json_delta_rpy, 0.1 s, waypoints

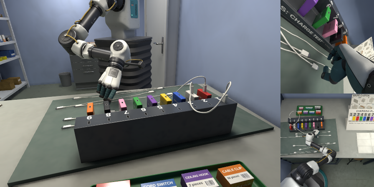R 295 -561 63, -26 -21 -94, 54 -84 4, 11, tips 18 28 107, 17 66 108, 6 43 74, -10 40 66, -21 39 59. Base. Camera 713 -992 347, -49 78 -39, 85 52 -2

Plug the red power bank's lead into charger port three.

{"arm": {"position": {"x": 2.5, "y": 16.2, "z": 6.0}, "rotation": {"roll": 4.2, "pitch": -2.3, "yaw": 0.4}, "thumb": {"thumb_x": 0.0, "thumb_y": -0.3, "thumb_z": 0.1}, "index": {"index_x": -0.3, "index_y": 0.1, "index_z": 0.0}, "middle": {"middle_x": -0.1, "middle_y": -0.3, "middle_z": -0.8}, "ring": {"ring_x": 0.0, "ring_y": 0.0, "ring_z": 0.1}, "little": {"little_x": -0.1, "little_y": 0.1, "little_z": -0.2}}, "base": {"forward": -0.1, "left": 0.1, "turn_left": 0.0}}
